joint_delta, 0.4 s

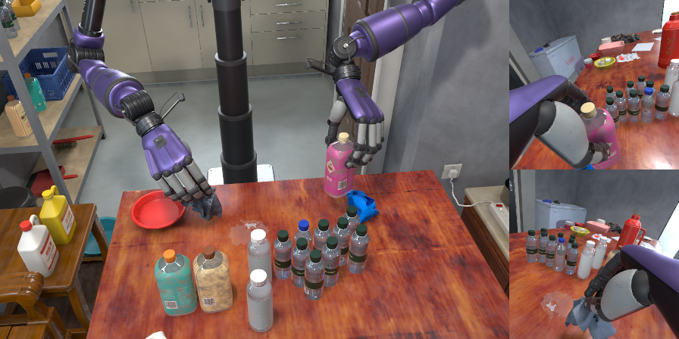R joints -1 26 -30 110 25 -40 24, 608 -114 173, 10 44 -90, 94 25 22, 0, tips 27 74 216, 37 97 220, 7 94 219, -22 89 213, -48 93 191. L joints 34 62 -82 130 -8 -71 125, 574 337 243, 28 -29 -91, -86 -51 -10, 67, tips 26 -36 218, 37 -129 220, 8 -129 219, -21 -122 213, -49 -126 191. Torso joints 777. Camera 1725 23 1132, -78 2 -63, 6 100 -4

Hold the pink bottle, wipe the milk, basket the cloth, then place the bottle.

Rt500509497i499489496m500497499r500500500l500501500 L500500500500500500500485t502470494i500519496m499510497l500500500
